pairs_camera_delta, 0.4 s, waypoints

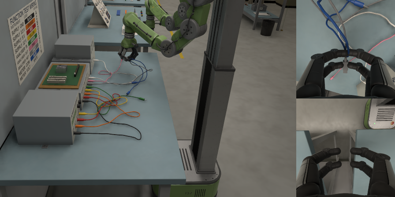R 9 -442 2207, -5 87 49, 6 49 -87, 20, tips 19 -18 131, 18 18 131, -18 18 130, -18 -18 131. L -121 -234 1811, -8 84 54, -84 24 -49, 0, tips 20 8 130, 18 -2 127, -18 -12 132, -18 12 133. Base. Camera 781, 5 -87 -49

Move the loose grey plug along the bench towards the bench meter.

R: position x=+0 y=+0 z=+0 rotation rx=-0.1 ry=+0.0 rz=+0.0 grip=-1 thumb thumb_x=+0 thumb_y=+0 thumb_z=+0 index index_x=+0 index_y=+0 index_z=+0 middle middle_x=+0 middle_y=+0 middle_z=+0 ring ring_x=+0 ring_y=-1 ring_z=+0 | L: position x=+0 y=+29 z=+65 rotation rx=-3.1 ry=+8.0 rz=+2.6 thumb thumb_x=-1 thumb_y=-18 thumb_z=-15 index index_x=+0 index_y=+24 index_z=-20 middle middle_x=+0 middle_y=+36 middle_z=-30 ring ring_x=+0 ring_y=-36 ring_z=-32 | base forward=+0 left=+0 turn_left=+0.0
